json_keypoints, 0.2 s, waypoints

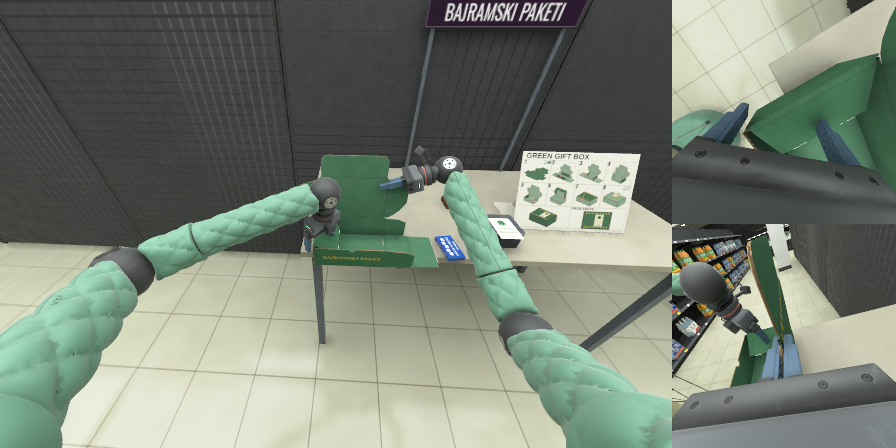R 872 -221 217, 9 95 -29, 99 -11 -6, 3. L 770 0 76, 16 10 -98, 65 -76 3, 94. Base. Camera 148 -7 644, 78 -6 -63, -7 -100 0
{"right": {"points": [860.5, -335.1, 252.1, 860.4, -219.5, 218.0, 882.9, -222.1, 216.7]}, "left": {"points": [750.8, -11.6, 193.7, 806.7, -43.3, 77.3, 732.8, 44.0, 74.3]}, "base": [0.0, 0.0, 0.000]}

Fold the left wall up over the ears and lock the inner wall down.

{"right": {"points": [862.1, -335.6, 245.2, 862.2, -220.1, 211.1, 882.0, -222.3, 209.5]}, "left": {"points": [758.0, -12.6, 190.3, 810.1, -44.4, 74.3, 757.6, 46.9, 73.5]}, "base": [0.0, 0.0, 0.001]}
